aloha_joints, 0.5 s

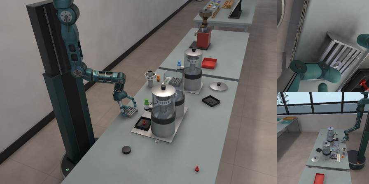R joints -39 -7 87 10 -95 35, 293 156 21, 38 2 -93, 92 5 38, 87, tips 0 19 125, 59 34 153, -58 34 152. Torso joints 810. Base. Camera 1209 -819 1008, -54 65 -54, 79 61 -5
[-0.678, -0.119, 1.517, 0.182, -1.650, 0.617, 0.59, 0.000, 0.019, 0.125, 0.059, 0.034, 0.153, -0.058, 0.034, 0.152, 0.810, 0.000, 0.000, 0.000]

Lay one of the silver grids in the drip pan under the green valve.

[-0.677, -0.118, 1.509, 0.182, -1.644, 0.614, 0.48, 0.000, 0.018, 0.128, 0.047, 0.027, 0.153, -0.047, 0.027, 0.152, 0.810, 0.000, 0.000, -0.001]
